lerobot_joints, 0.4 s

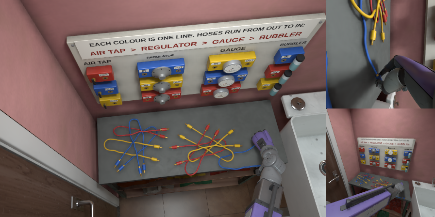R joints 40 72 73 33 -27 -100, 593 -409 24, 20 -62 -76, 93 37 -6, 0, tips 14 42 121, 16 66 123, 7 36 79, -8 28 67, -16 31 57. Torso joints 686. Base. Camera 327 128 1277, 38 -9 -92, -24 -97 0
{"j1.pos": 39.6, "j2.pos": 71.6, "j3.pos": 72.7, "j4.pos": 32.9, "j5.pos": -26.8, "j6.pos": -100.2, "grip.pos": 0, "thumb_x.pos": 14.5, "thumb_y.pos": 42.3, "thumb_z.pos": 121.3, "index_x.pos": 16.0, "index_y.pos": 65.5, "index_z.pos": 122.8, "middle_x.pos": 6.6, "middle_y.pos": 35.8, "middle_z.pos": 78.8, "ring_x.pos": -8.2, "ring_y.pos": 28.3, "ring_z.pos": 66.7, "little_x.pos": -16.4, "little_y.pos": 30.5, "little_z.pos": 57.3, "t1.pos": 686.2, "forward.pos": 0.0, "left.pos": 0.0, "turn_left.pos": 0.0}

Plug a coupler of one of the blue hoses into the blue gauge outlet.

{"j1.pos": 36.7, "j2.pos": 73.7, "j3.pos": 40.4, "j4.pos": 23.3, "j5.pos": -15.9, "j6.pos": -102.4, "grip.pos": 0, "thumb_x.pos": 16.5, "thumb_y.pos": 54.3, "thumb_z.pos": 116.3, "index_x.pos": 17.0, "index_y.pos": 52.5, "index_z.pos": 119.8, "middle_x.pos": 6.5, "middle_y.pos": 34.2, "middle_z.pos": 72.3, "ring_x.pos": -8.2, "ring_y.pos": 28.3, "ring_z.pos": 63.3, "little_x.pos": -16.4, "little_y.pos": 31.5, "little_z.pos": 56.3, "t1.pos": 686.5, "forward.pos": 0.0, "left.pos": 0.1, "turn_left.pos": 0.0}
